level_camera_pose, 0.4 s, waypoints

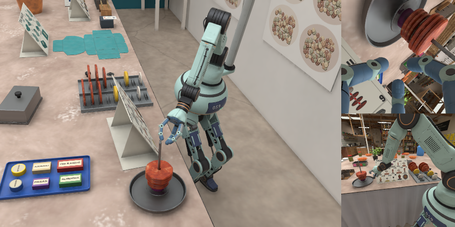R 39 911 1124, -39 54 -74, -18 -84 -52, 28, tips 0 -23 146, 19 11 146, -19 11 146. Base. Camera 1060, 3 56 82, 100 -6 0
R510728531461554426482416448028t500500500i500500500m500500500 B500500500

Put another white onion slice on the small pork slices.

R501730566455573448474434430029i499500500m501500500
